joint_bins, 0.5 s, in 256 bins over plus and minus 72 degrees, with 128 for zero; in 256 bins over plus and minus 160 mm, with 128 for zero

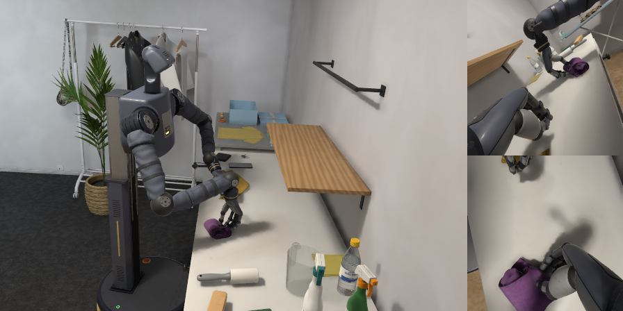R joints 28 28 -44 100 39 -96 -5, 433 -182 137, -34 -39 -85, 56 64 -52, 19, tips 15 29 125, 21 63 125, 4 63 125, -13 64 121, -28 66 109. L joints 31 56 -84 120 -22 -24 71, 382 57 158, 27 -29 -92, -62 68 -39, 0, tips 11 -42 122, 21 -48 125, 3 -51 126, -13 -51 122, -27 -53 109. Torso joints 751. Base. Camera 683 -1699 1042, -14 93 -35, 98 17 6

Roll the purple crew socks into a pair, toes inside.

112 137 140 140 131 159 122 75 129 129 128 128 131 128 128 131 128 128 131 128 128 131 128 128 128 128 129 128 127 128 0 128 128 128 128 128 128 128 128 128 128 128 128 128 128 128 128 128 128 128
